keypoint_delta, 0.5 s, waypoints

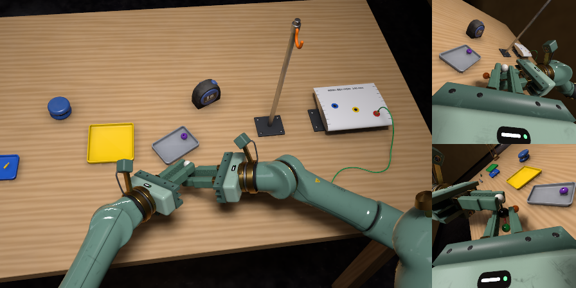R -6 891 498, -93 33 15, 25 27 93, 21. L -15 858 502, 63 21 75, 76 -39 -52, 16. Camera 962, 5 83 55, 100 -6 0

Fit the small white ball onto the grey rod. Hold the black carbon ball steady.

R500492503505505519495494480 L499508497488508509511496493
